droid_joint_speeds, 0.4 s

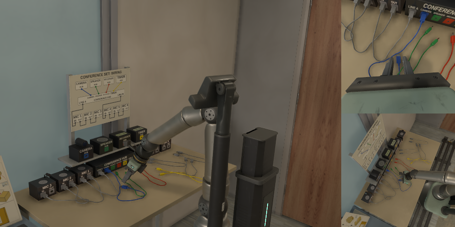R joints 11 -3 16 132 24 24 -37, 462 75 51, 47 19 -86, 38 -92 0, 25. Torso joints 213. Base. Camera -650 1101 806, 62 -73 -28, -76 -65 4

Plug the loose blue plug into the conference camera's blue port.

[-0.02, 0.10, 0.03, 0.08, -0.04, -0.19, 0.12, 0.77, 0.000, 0.000, 0.000, 0.000]
